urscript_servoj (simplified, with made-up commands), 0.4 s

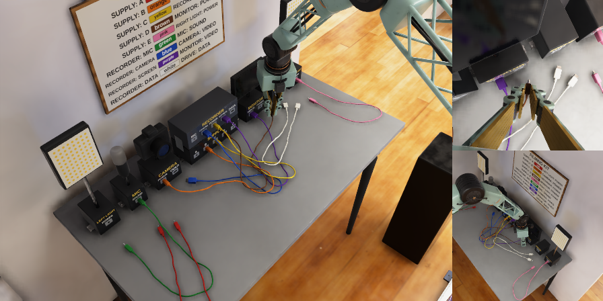R joints 13 60 81 -7 29 27, 968 -242 57, 14 -10 -98, -56 -83 0, 11. Torso joints 221. Base. Camera 211 726 1168, 49 -46 -74, -72 -69 -4
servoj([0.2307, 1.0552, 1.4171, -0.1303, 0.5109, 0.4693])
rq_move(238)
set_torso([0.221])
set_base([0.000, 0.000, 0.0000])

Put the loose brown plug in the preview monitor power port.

servoj([0.2529, 1.0556, 1.4175, -0.0109, 0.4921, 0.0487])
rq_move(255)
set_base([0.000, 0.000, 0.0003])
